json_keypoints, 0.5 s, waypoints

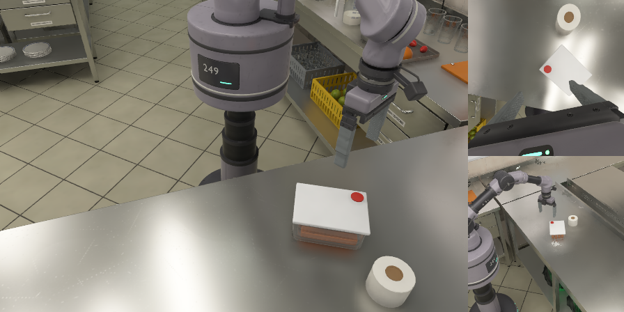R 408 472 187, 0 2 -100, 95 -33 -1, 110. Camera 1034 507 664, -67 -34 -66, -46 89 0
{"arm": {"points": [408.2, 470.0, 306.9, 346.4, 493.1, 187.4, 469.3, 450.8, 186.4]}}

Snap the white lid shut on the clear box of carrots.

{"arm": {"points": [396.2, 455.4, 323.8, 333.6, 477.4, 204.5, 456.5, 435.0, 203.0]}}
